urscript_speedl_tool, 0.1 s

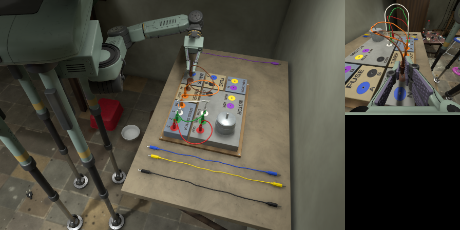R 78 743 904, -12 39 -91, -99 0 13, 11. Base. Camera 845, 0 76 65, 100 0 0

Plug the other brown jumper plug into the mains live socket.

speedl(in_tool([-0.010, 0.002, 0.003, -0.06, 0.11, -0.15]), a=5)
rq_move(255)
set_base([0.000, 0.000, 0.00])
